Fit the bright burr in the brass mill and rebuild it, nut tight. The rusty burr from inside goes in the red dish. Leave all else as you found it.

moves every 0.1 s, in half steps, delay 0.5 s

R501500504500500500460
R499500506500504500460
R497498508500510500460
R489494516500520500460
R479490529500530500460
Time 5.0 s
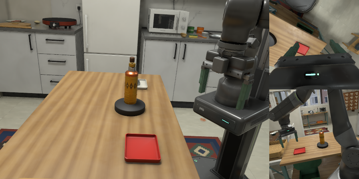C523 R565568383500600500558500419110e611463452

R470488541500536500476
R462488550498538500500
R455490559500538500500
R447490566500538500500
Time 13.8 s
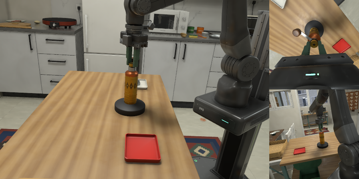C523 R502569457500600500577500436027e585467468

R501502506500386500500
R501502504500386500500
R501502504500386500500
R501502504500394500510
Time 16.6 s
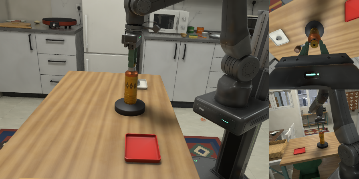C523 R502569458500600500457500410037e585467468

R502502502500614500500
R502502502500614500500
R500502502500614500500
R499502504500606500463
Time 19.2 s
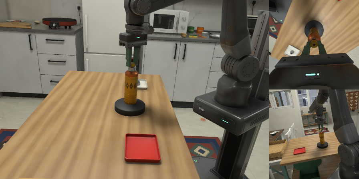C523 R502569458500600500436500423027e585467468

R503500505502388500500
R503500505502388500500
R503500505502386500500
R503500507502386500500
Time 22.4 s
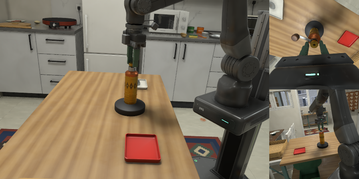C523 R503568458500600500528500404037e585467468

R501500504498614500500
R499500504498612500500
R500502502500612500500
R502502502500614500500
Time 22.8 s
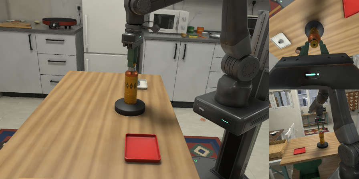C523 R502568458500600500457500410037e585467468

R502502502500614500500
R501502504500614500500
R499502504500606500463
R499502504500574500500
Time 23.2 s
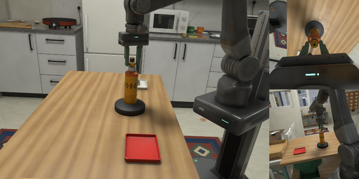C523 R502568458500600500404500471037e585467468

R501502504500538500500
R501502504500516500500
hold
hold
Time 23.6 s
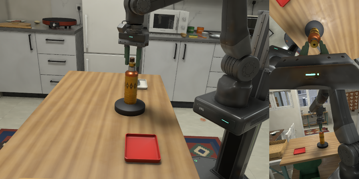C523 R503568458501600500420500560037e585467468

hold
hold
R501500504500452500500
R501500504500406500500
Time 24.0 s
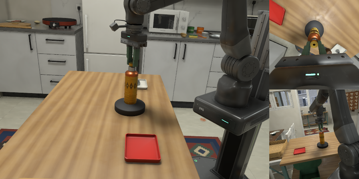C523 R502568458501600500439500579027e585467468

R501500504500388500500
R501500504500386502500
R501500504500386500500
R501500504500386500500
R501500504500384500500
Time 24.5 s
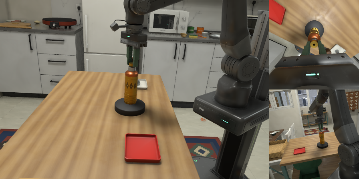C523 R502568458501600500423500563027e585467468

R501500504500386500500
R501500504500386500500
R501500504500386500500
R501500504500386500500
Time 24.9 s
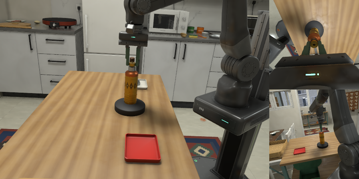C523 R502568458500600500400500496027e585467468

R501500504500386500500
R501500504500386500500
R501500504500386500500
R501500504500386500500
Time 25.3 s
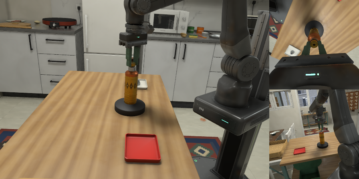C523 R502568458500600500436500423027e585467468

R501500504500386500500
R501500504500386500500
R501500504500386500500
R501500504500386500500
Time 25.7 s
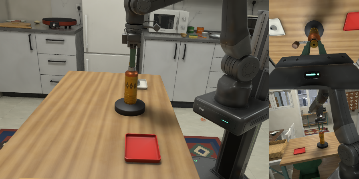C523 R502568458500600500514500401027e585467468

R501500504500386500500
R501500504500386500500
R501500504500386500500
R501500504500386500500
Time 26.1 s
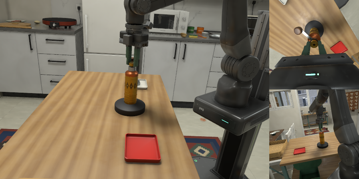C523 R502568458500600500583500444027e585467468

R501500504500386500500
R501500504500386500500
R501500504500394500510
R501500504500426500500
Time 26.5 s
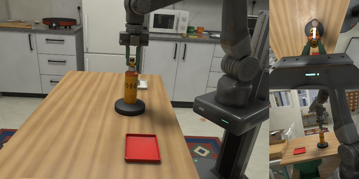C523 R502568458500600500597500524027e585467468

hold
R501500504500530500500
R499500504500584500500
R499502504500610500500
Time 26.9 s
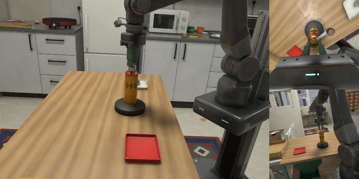C523 R502568458500600500538500592027e585467468

R500502502500614500500
R502502502500612500500
R502502502500612500500
R499502504500614500500
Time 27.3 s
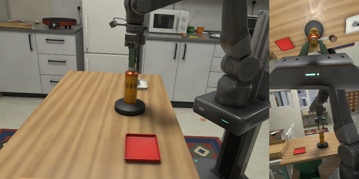C523 R503568458500600500526500597037e585467468

R499502504500614500500
R499502504498614500500
R502502502498614500500
R502500502500614500500
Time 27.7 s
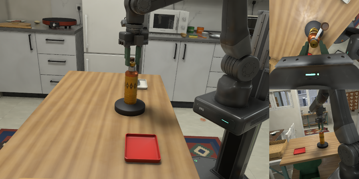C523 R503568458500600500588500548037e585467468

R502502502500612500500
R499502504500612500500
R499502504500614500500
R499502504500614500500
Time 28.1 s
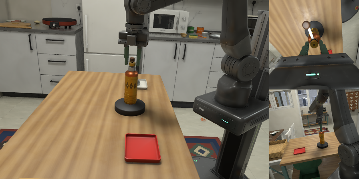C523 R502568458500600500594500467037e585467468

R502502502498614500500
R502500502498614500500
R501500504500614500500
R501502504500612500500
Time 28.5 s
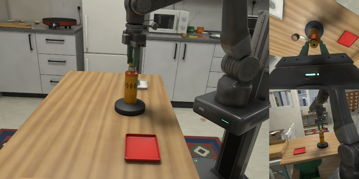C523 R503568458500600500539500408037e585467468

R500502502500612500500
R500502502500614500500
R501502504500614500500
R501502504500614500500
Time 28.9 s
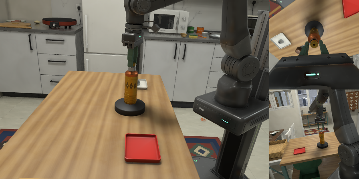C523 R503568458500600500457500410037e585467468

R499502504500614502500
R500502502500612502500
R502500502500606500463
R502500502500576500500
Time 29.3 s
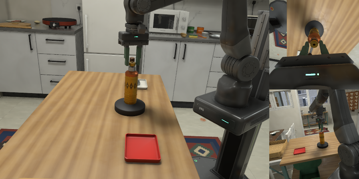C523 R502568458500600500404500471037e585467468

R499502504500540500500
hold
hold
R502502502498500500500
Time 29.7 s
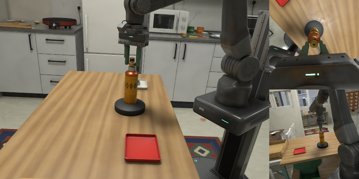C523 R502568458500600500414500551037e585467468

hold
hold
R501502504500500500500
hold
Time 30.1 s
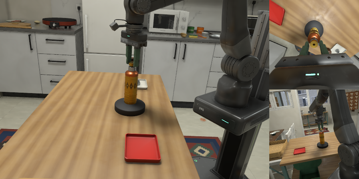C523 R502568458500600501438500579037e585467468

hold
R501502504500454500500
R501502504500408500500
R501502504500388500500
R501502504500386500500
R501502504500386500500
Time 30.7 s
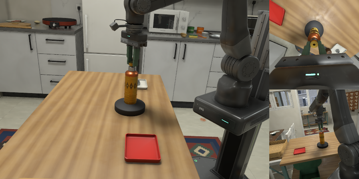C523 R502568458500600500439500579027e585467468

R501502504500386500500
R501502504500386500500
R501502504500386500500
R501502504500388500500
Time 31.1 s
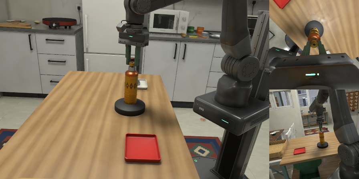C523 R502568458500600500407500537027e585467468

R501502504500388500500
R501502504500386500500
R501502504500386500500
R501502504500386500500
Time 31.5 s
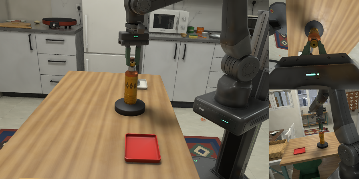C523 R502568458500600500411500455027e585467468

R501502504500386500500
R501502504500386500500
R501502504500386500500
R501502504500386500500
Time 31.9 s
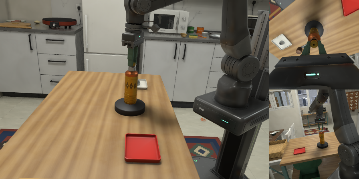C523 R502568458500600500483500401027e585467468

R501500504500386500500
R501500504500388500500
R501500504500388500500
R501500504500386500500
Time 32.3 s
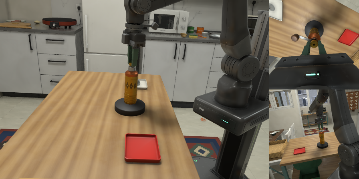C523 R502568458500600500553500415027e585467468

R501500504500386500500
R501500504500386500500
R501500504500386500500
R501500504500386500500
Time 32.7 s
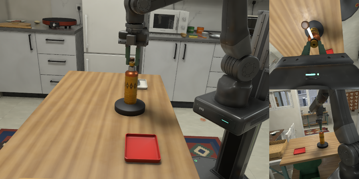C523 R502568458500600500600500492027e585467468

R501500504500392500510
R501500504500426500500
hold
R501502504500532500500
